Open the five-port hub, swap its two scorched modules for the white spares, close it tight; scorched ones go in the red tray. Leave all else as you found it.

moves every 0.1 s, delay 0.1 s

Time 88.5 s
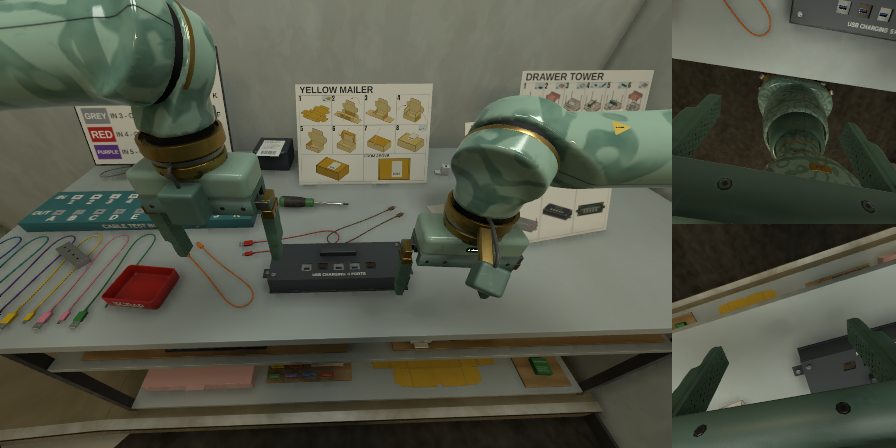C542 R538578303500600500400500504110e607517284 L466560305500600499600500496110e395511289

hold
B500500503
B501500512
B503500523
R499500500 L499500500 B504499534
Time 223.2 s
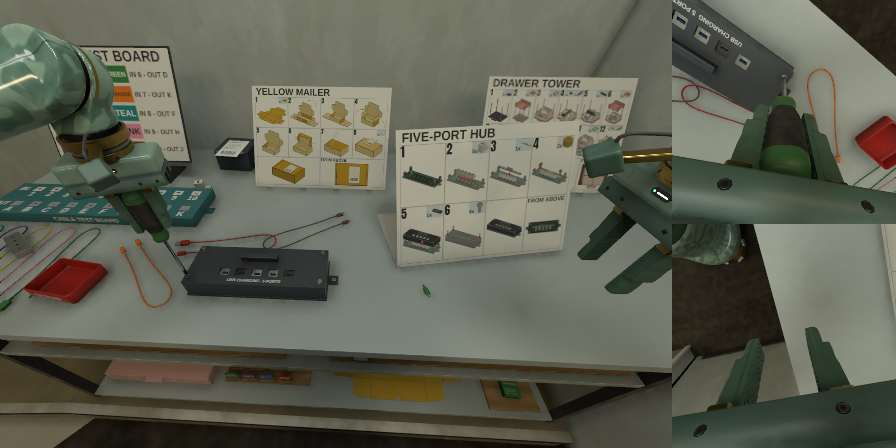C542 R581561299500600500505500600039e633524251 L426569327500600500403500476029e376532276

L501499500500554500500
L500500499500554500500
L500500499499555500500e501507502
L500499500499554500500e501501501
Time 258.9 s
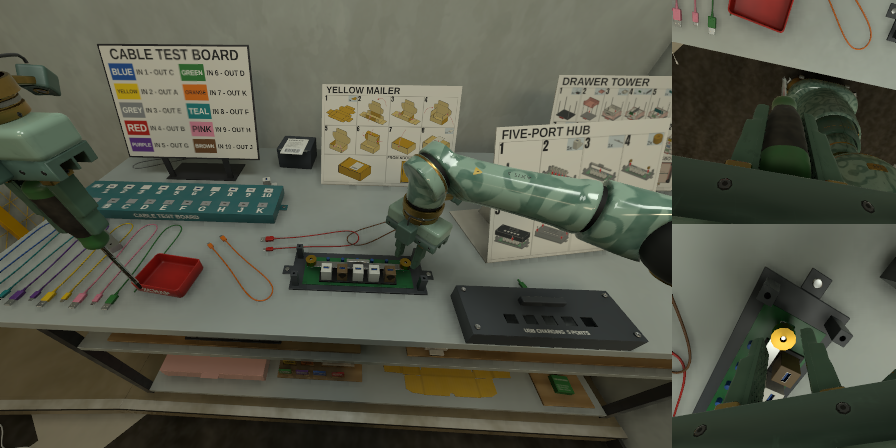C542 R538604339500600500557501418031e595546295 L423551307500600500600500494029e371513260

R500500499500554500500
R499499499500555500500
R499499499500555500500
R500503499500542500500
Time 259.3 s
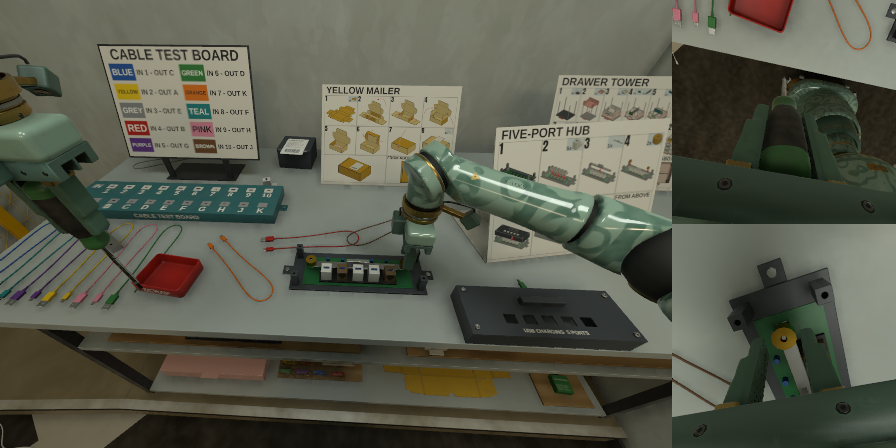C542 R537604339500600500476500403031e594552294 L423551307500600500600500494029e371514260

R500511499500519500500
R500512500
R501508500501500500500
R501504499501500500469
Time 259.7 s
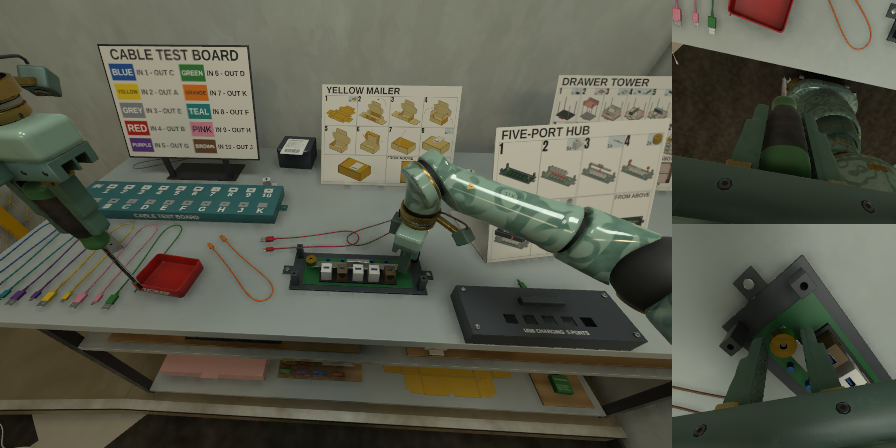C542 R537608339500600500451500413031e593556294 L423551307500600500600500494029e371514260

R500501499
hold
hold
R500500500500487500500
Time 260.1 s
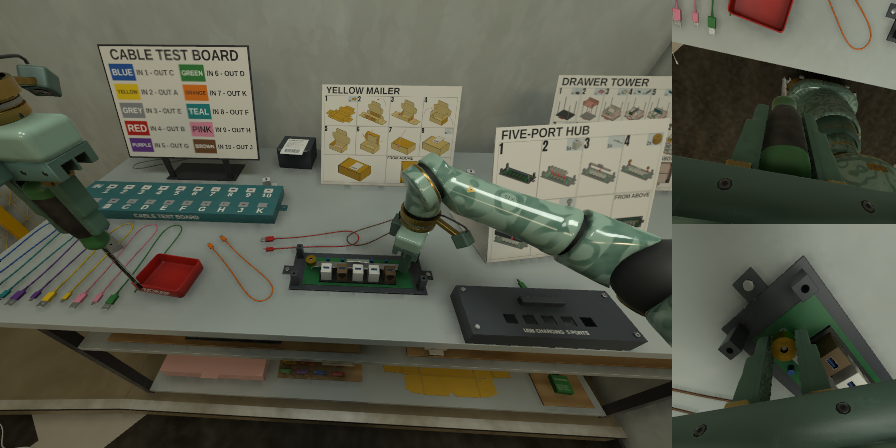C542 R538609339500600501450500413021e594557293 L423551307500600500600500494029e371514260

R500499500499465500500
R500499499499450500500
R500499499500446500500
R500499499500445500500
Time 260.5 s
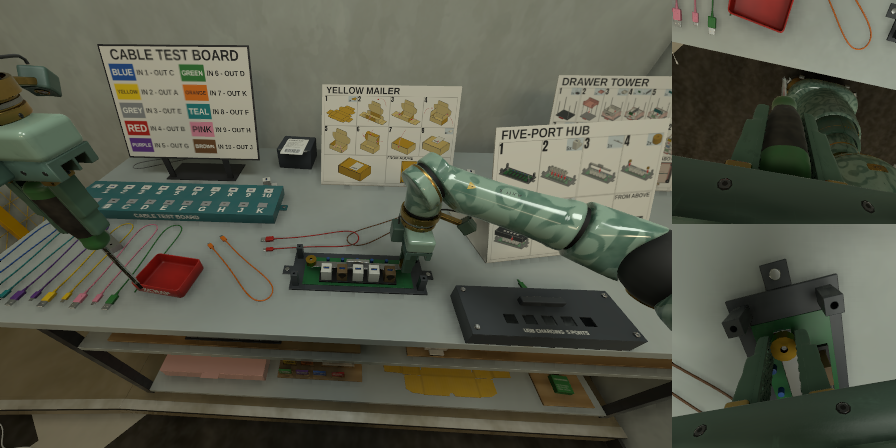C542 R538609339499600500505500400021e594554294 L423551307500600500600500494029e371514260

R500499499500445500500
R500499499500445499500
R500499499500445499500
R500499499500445500500
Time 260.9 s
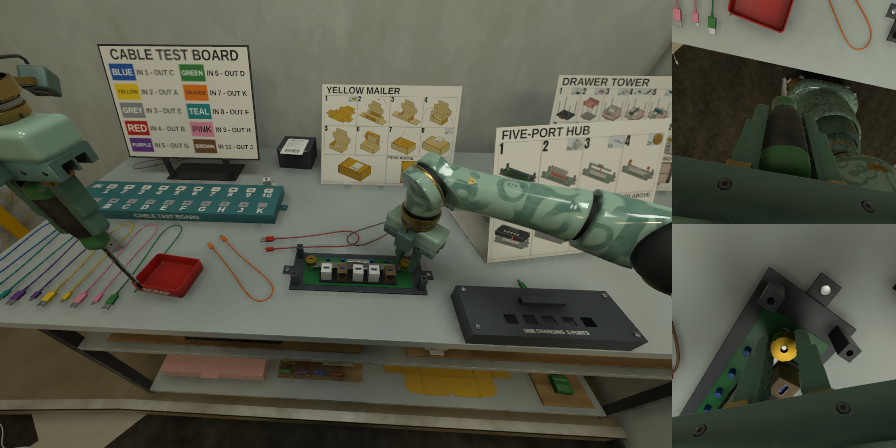C542 R537609339499600500578501437021e595548295 L423551307500600500600500494029e371513260

R500499499500445500500
R500499499500445499500
R500499499500445499500
R500499499500445499500
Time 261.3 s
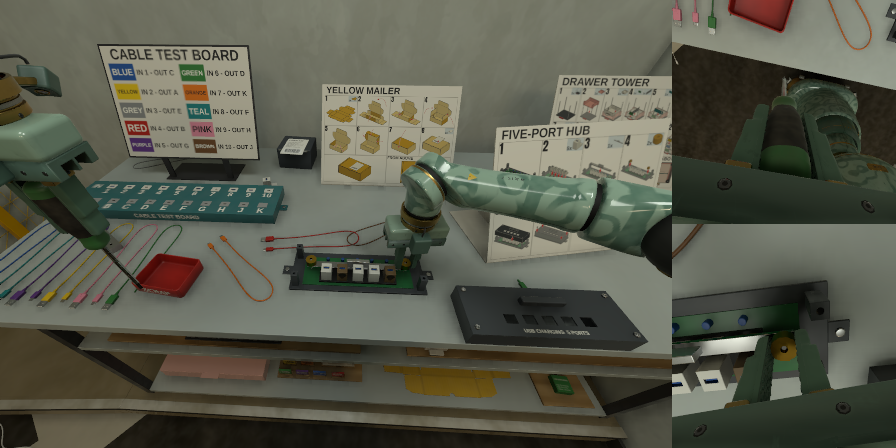C542 R537609339499600501599501517021e594543295 L423551307500600500600500494029e371513260

R500499499500445499500
R501499499500445499500
R501499499500445499500
R501499499500445499500
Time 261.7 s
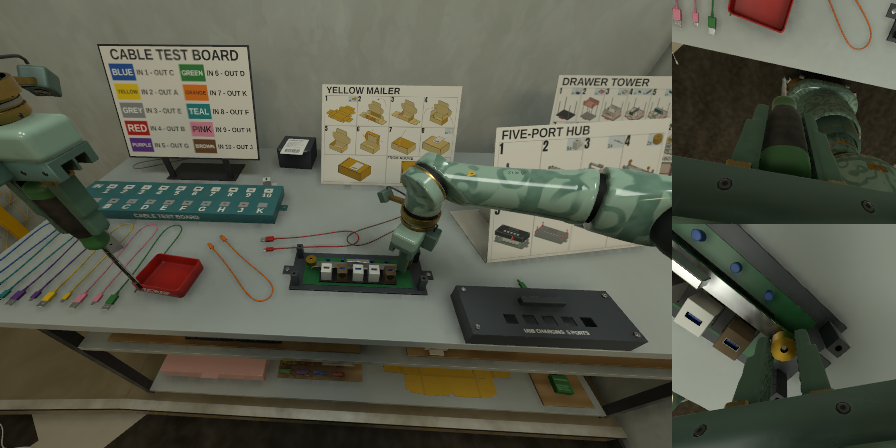C542 R537609339499600500553500585021e594539296 L424551307500600500600500494029e371513260

R501499499500446499500
R501499499500445499500
R501499500500445499500
R501499500500445499500
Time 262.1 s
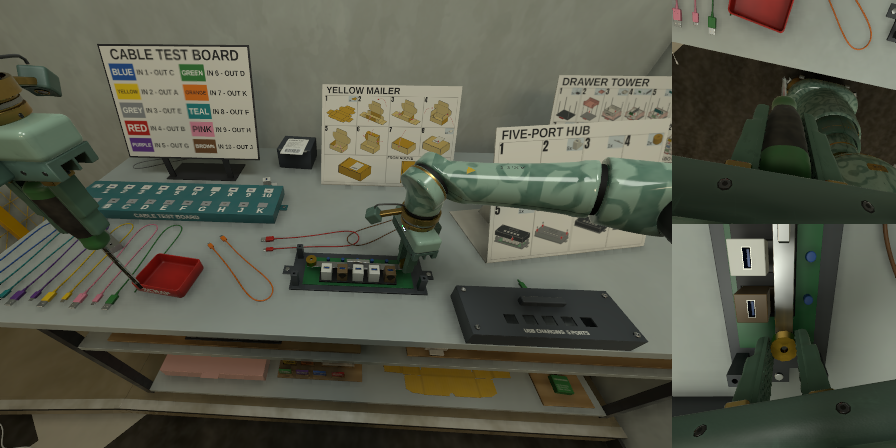C542 R537609339499600500471500596021e593535296 L424551307500600500600500494029e371513260

R501499500500446499500
R501499500500445499500
R501499500501445499500
R500499500501445499500
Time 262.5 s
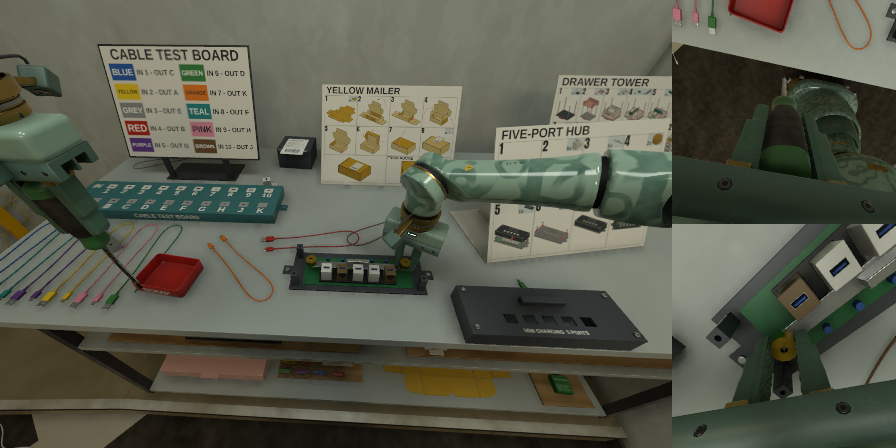C542 R537609339499600500409499542021e592532297 L424551307500600500600500494029e371513260

R500499500500445499500
R500499500500458500500
R500499500500480500500
hold
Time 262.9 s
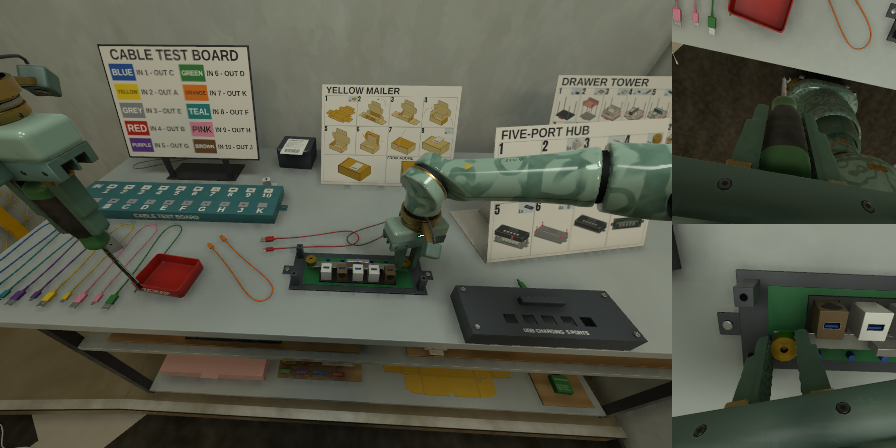C542 R537609339499600500403499475021e591530297 L423551307500600500600500494029e371513260

hold
R500499500500501500510
R500499500500501500506
hold
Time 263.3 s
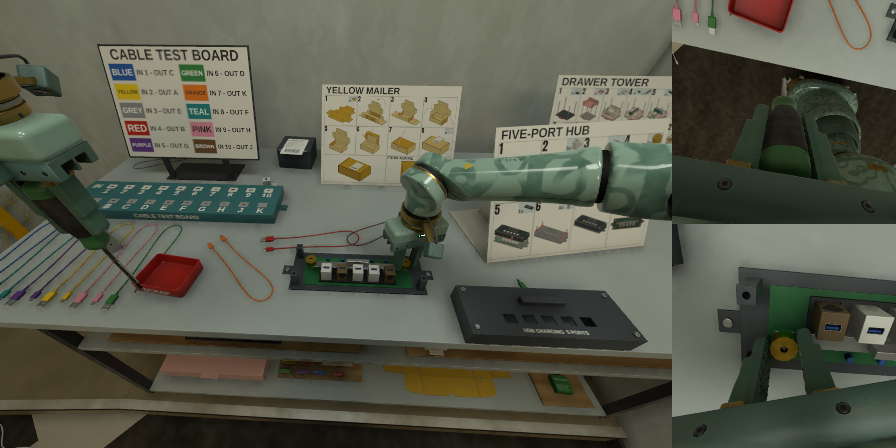C542 R537608339499600500404499474031e591530297 L423551307500600500600500494029e371514260

hold
R500499499
R500493499
R500486500500503500504
R500488500500523500500
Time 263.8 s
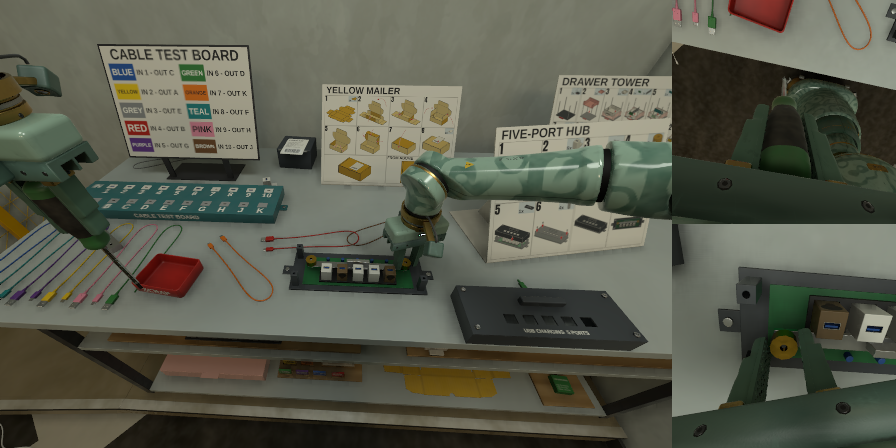C542 R537607339499600500403499474027e591529297 L423551307500600500600500494029e371514260

R500495499500544500500e502505500
R501499499500554500500
R501499500500555500500
R500500499500555500500
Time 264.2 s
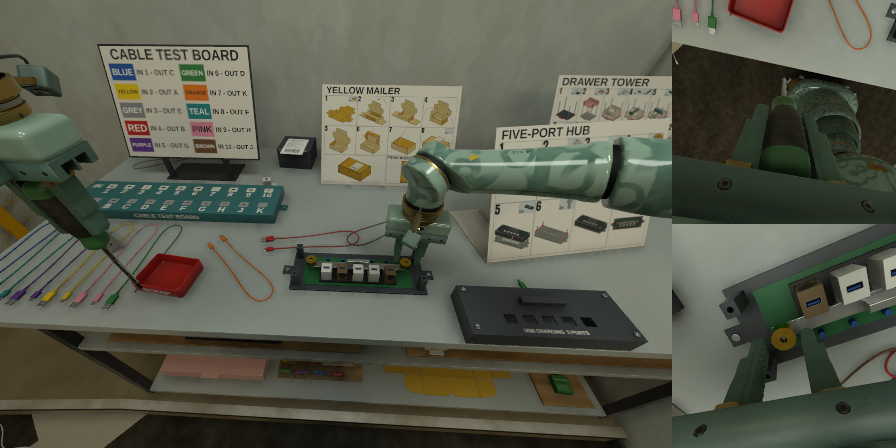C542 R537604339499600500404499529031e592529296 L423551307500600500600500494029e371514260

R499500499501555500500
R500499500501555500500
R500499500500555500500
R501500499500555500500
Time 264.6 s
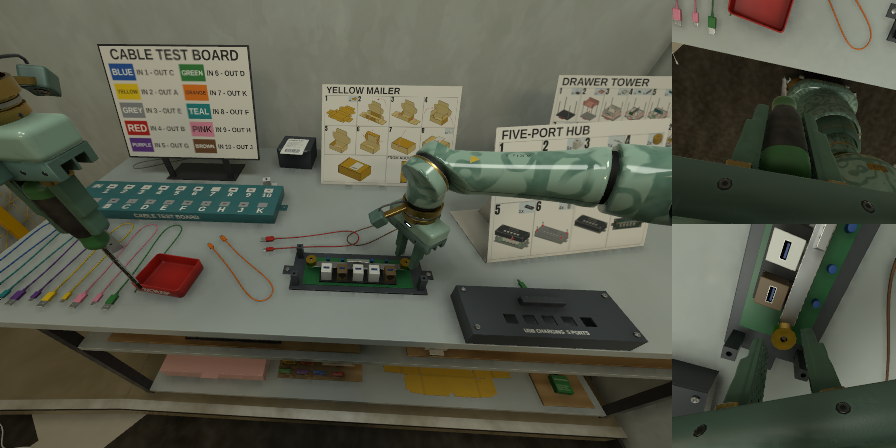C542 R537604339500600500458499591031e593532296 L423551307500600500600500494029e371513260

R500500499501555501500
R500500499501555501500
R500499500500555500500
R500500500500555500500
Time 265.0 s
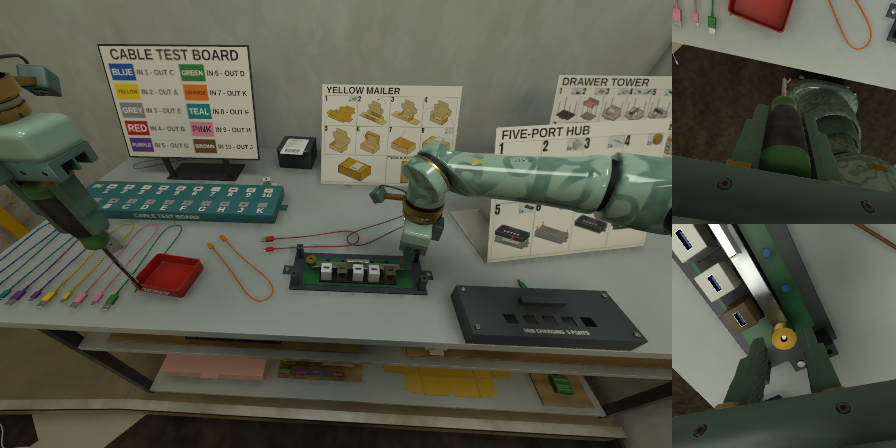C542 R537604339499600501540500591031e594535296 L423551307500600500600500494029e371513260

R500500500500554500500
R500499499500555500500
R500499499501555500500
R500500499501554500500
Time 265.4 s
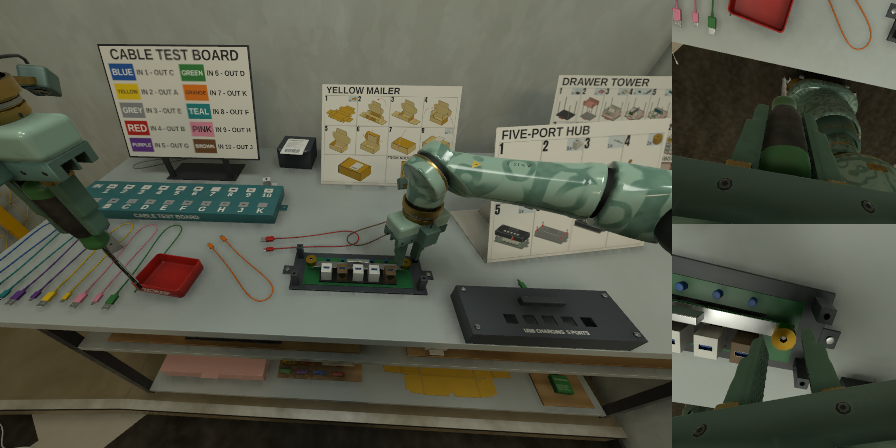C542 R537604339500600500595501530031e594539296 L423551307500600500600500494029e371513260

R500500499500554500500
R500500500500555500500
R500500500500555500500
R500499499500555500500
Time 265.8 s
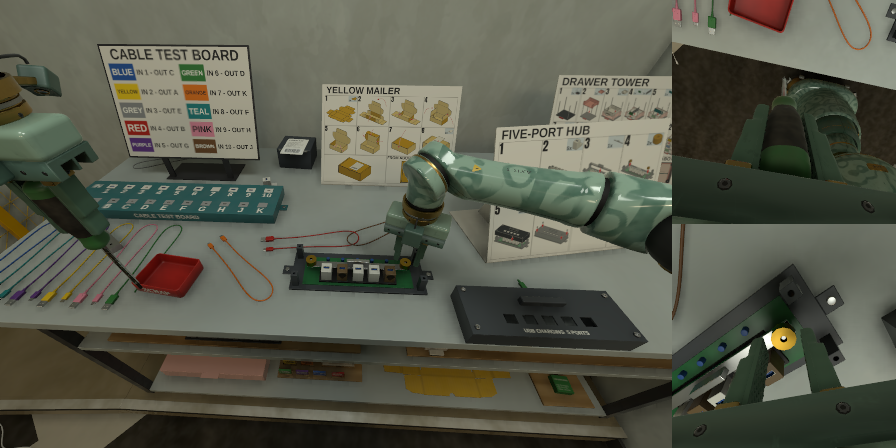C542 R537604339500600500586500449031e595543295 L423551307500600500600500494029e371513260

R500499499500554500500
R500500499500554500500e500515498
R500500500501555500500
R500500500501555500500
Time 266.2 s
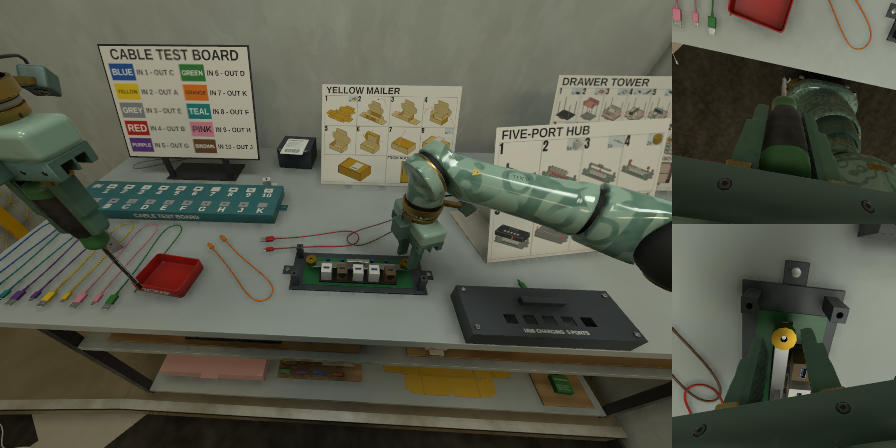C542 R537604339500600500519500402031e595548295 L423551307500600500600500494029e371513260

R500500499500550500500
R500506499500531500500
R500511500500511500500
R500510499
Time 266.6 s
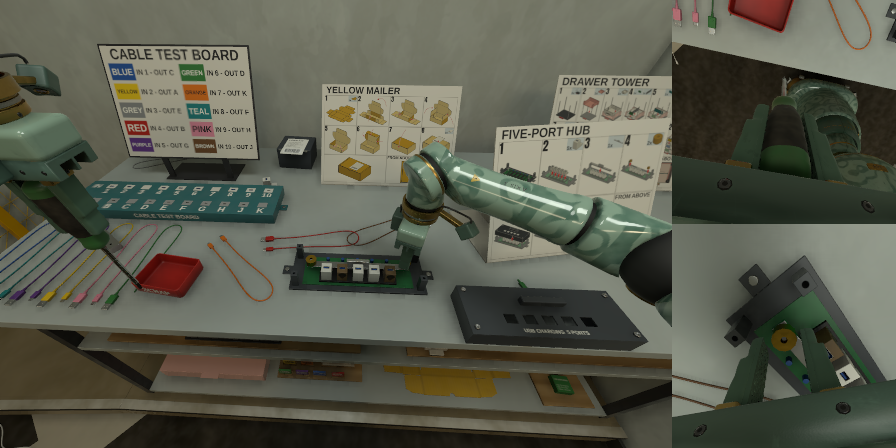C542 R538605339500600500452500412031e594554294 L423551307500600500600500494029e371513260

R500506499500499500469
hold
hold
hold
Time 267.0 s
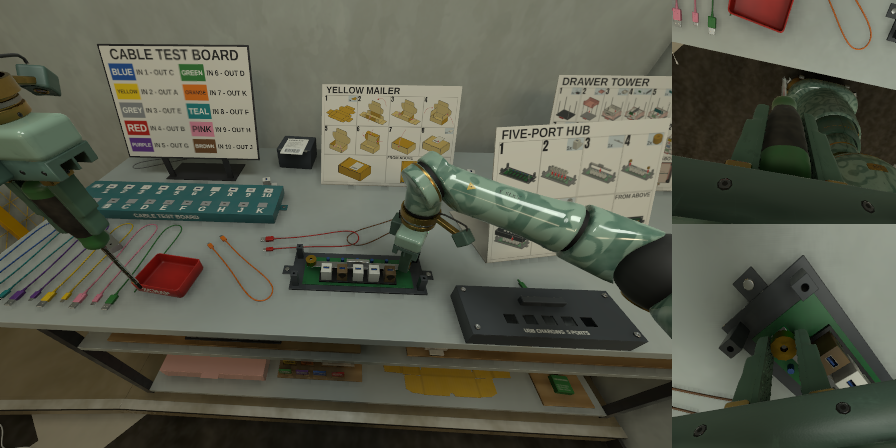C542 R537608339500600500451500413021e594555294 L423551307500600500600500494029e371513260

R500500499500496500500
R500500499500477500500
R500500499500456500500
R500500499500447500500
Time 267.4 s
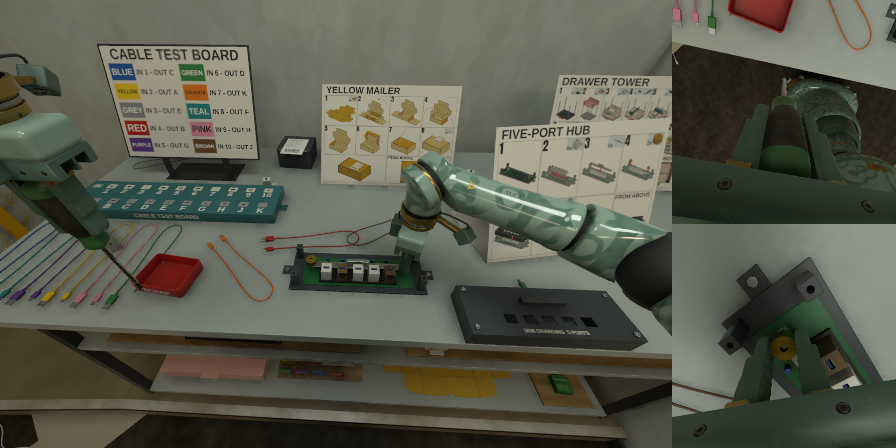C542 R537608339500600500465500406021e594554294 L423551307500600500600500494029e371513260

R500500499500446500500
R500500499500445500500
R500500499500444500500
R500500499500445499500
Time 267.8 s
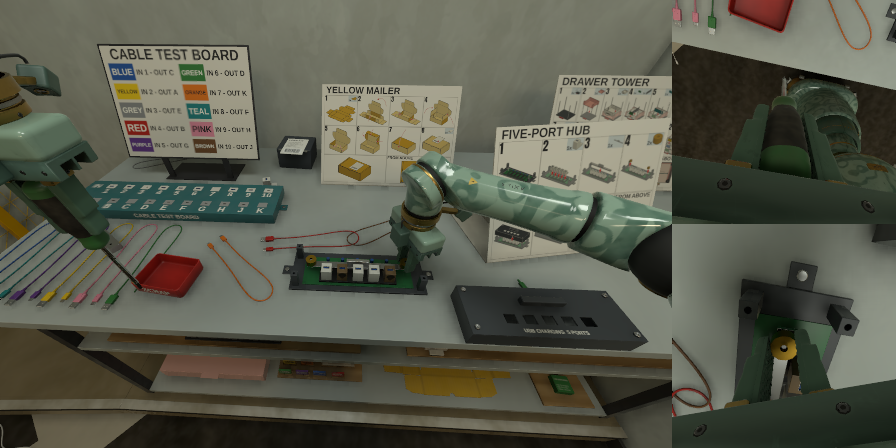C542 R537608339499600500545501411021e595549295 L423551307500600500600500494029e371513260

R500500499500445499500
R500500499500445499500
R500500499500446499500
R500500499499446499500
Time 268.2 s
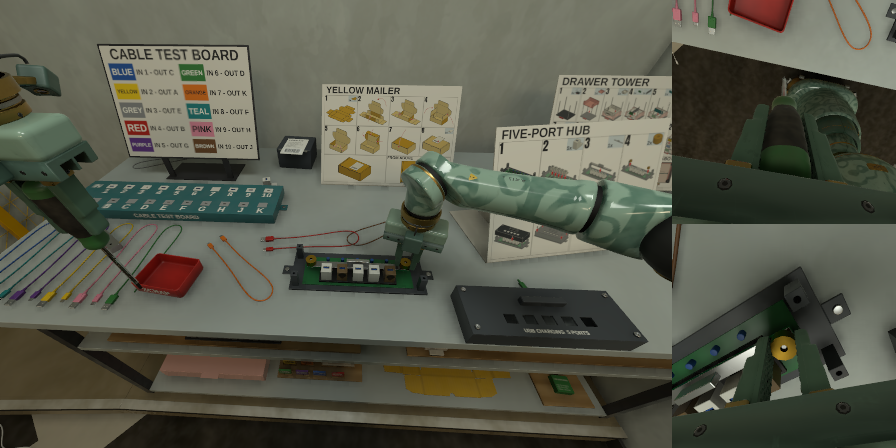C542 R537608339499600501597501475021e595544295 L423551307500600500600500494029e371513260

R500500499499445499500
R500500499500445499500
R500500499500445500500
R501500499500444500500
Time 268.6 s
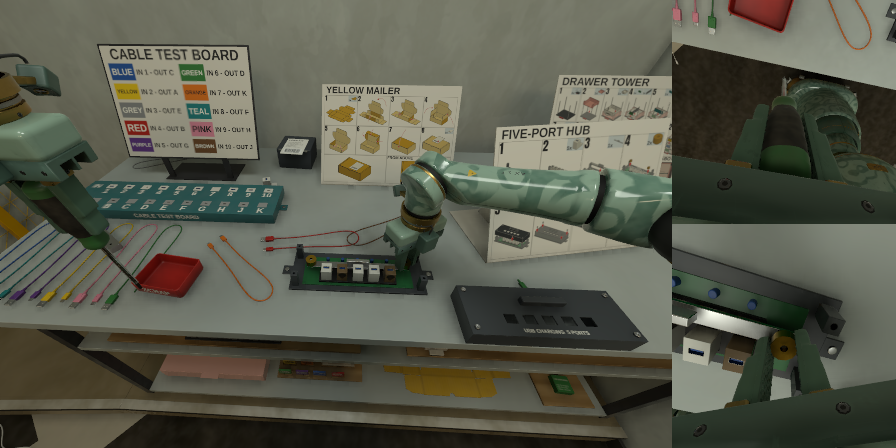C542 R537608339499600500583500555021e594539296 L423551307500600500600500494029e371513260

R501500499500445499500
R500500499500446499500
R500500499500445499500
R500500500500445499500
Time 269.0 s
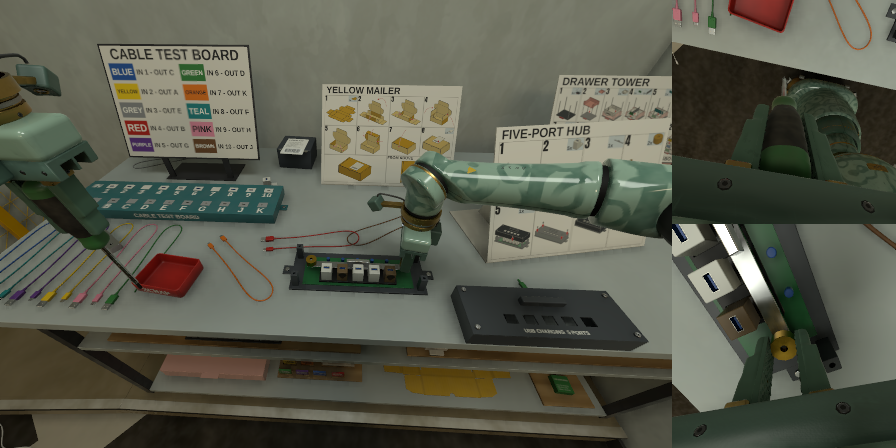C542 R537608339499600500513500599021e593535296 L423551307500600500600500494029e371513260

R500500500500445499500
R501500500500446500500
R500500500500445500500
R500500500500445499500
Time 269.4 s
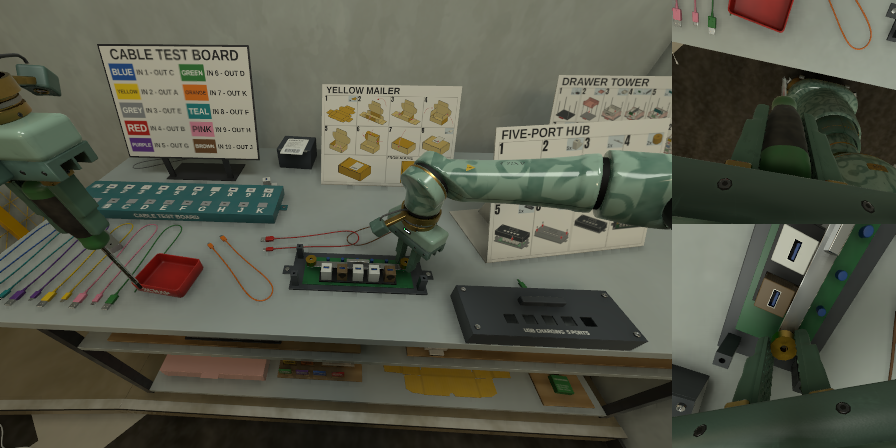C542 R537608339499600500435499576021e592532297 L423551307500600500600500494029e371513260

R500500500500445499500
R500500500500445499500
R500500500500449499500
R500500500500468499500
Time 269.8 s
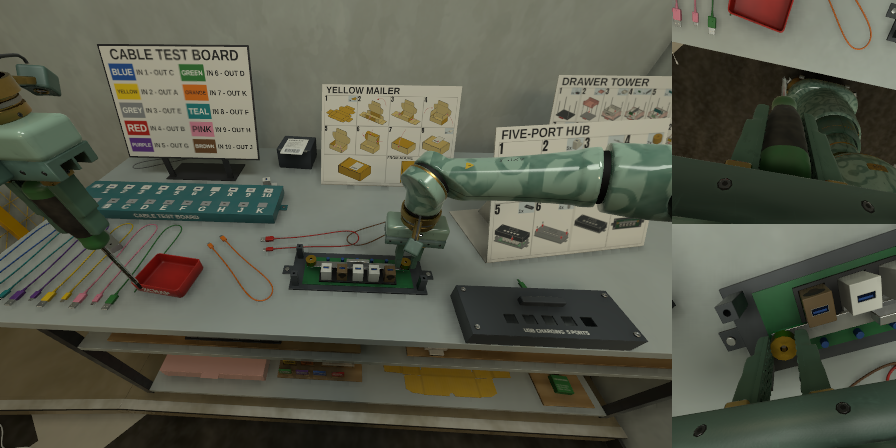C542 R537608339499600500400499502021e591530297 L423551307500600500600500494029e371513260

R500500500500489499500
hold
hold
R500500500500500500510
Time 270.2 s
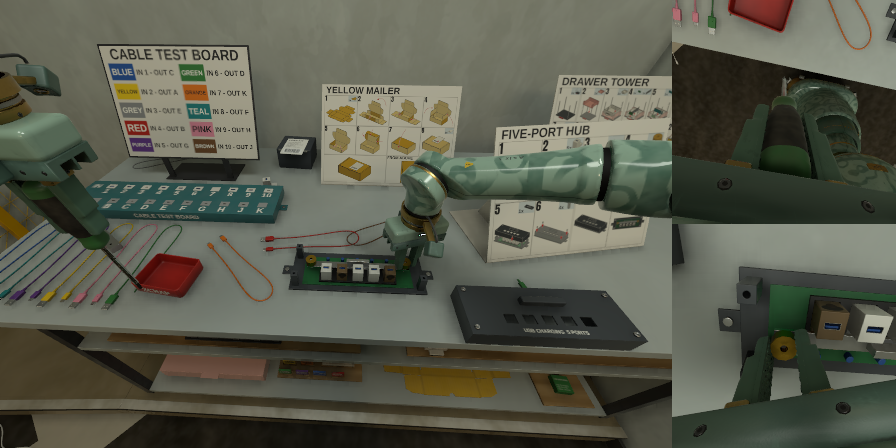C542 R537608339499600500404499473021e591529297 L423551307500600500600500494029e371513260

R500500500500500500506
R500499500
R500492499
R500487499500504499504
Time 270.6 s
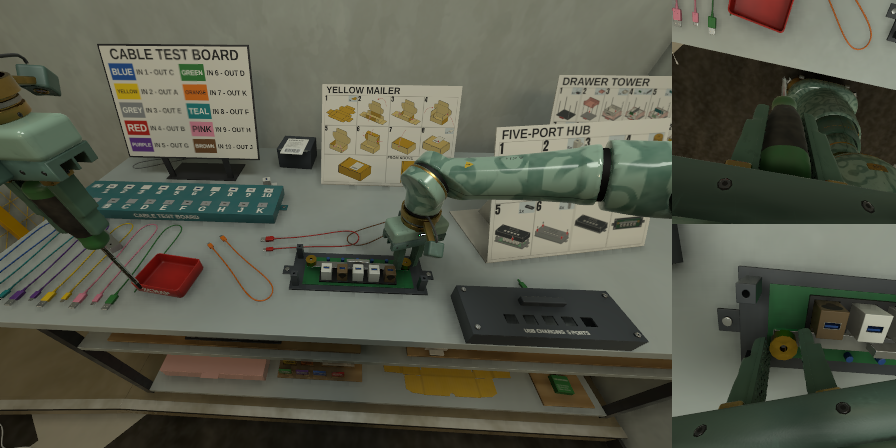C542 R537608339499600500404499473027e591529297 L423551307500600500600500494029e371513259

R501489500500524500500
R500495500500545500500
R500499499500553500500
R500500499500554500500
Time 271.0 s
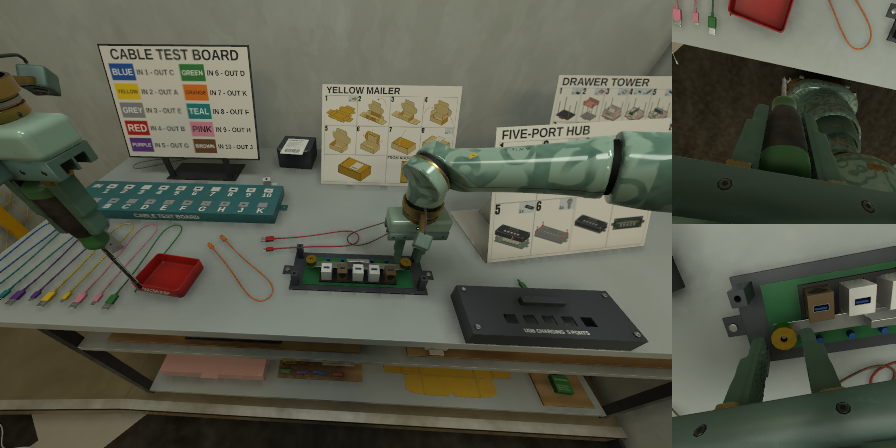C542 R537604339500600500400500509031e591527296 L423551307500600500600500494029e371513260

R501499500501555500500
R501499500501555500500e504509499
R500500499500555500500
R500500499500555501500
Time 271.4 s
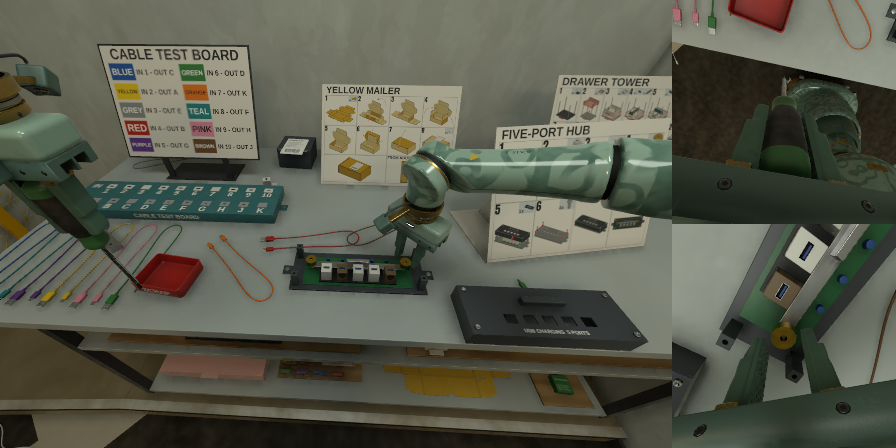C542 R537604339500600500440500580031e593530296 L423551307500600500600500494029e371513260

R500500499501555500500
R500499499501554500500
R500499500500554500500
R500500500500555500500
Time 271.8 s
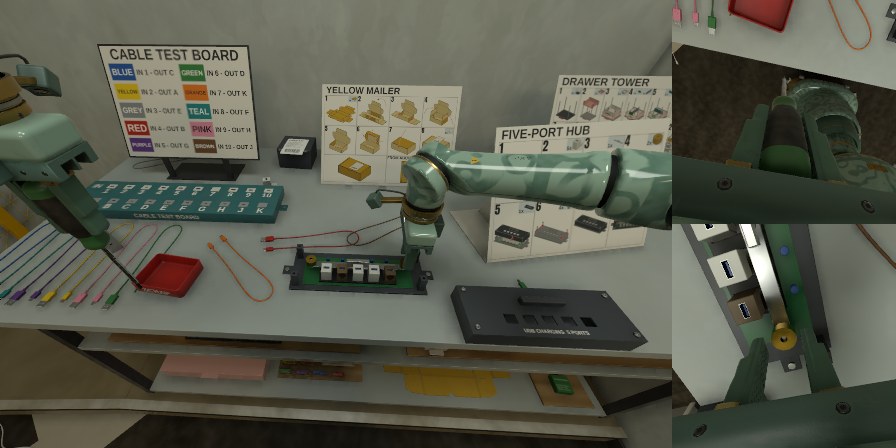C542 R537604339500600501520500598031e594534296 L423551307500600500600500494029e371513260

R500500500501555500500
R500500499501555500500
R500499499500555500500
R500500499500554501500
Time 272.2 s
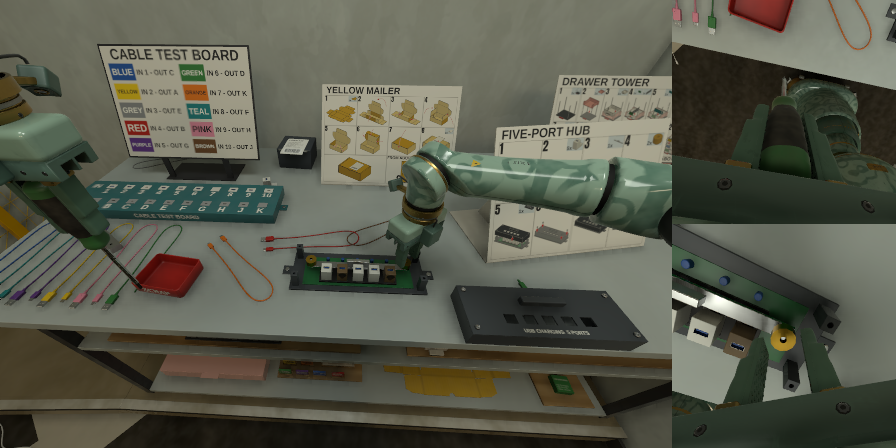C542 R537604339500600500587500549031e594537296 L423551307500600500600500494029e371513260

R500500499501554500500
R500500499500555500500
R500499500500555500500
R500499500500555500500
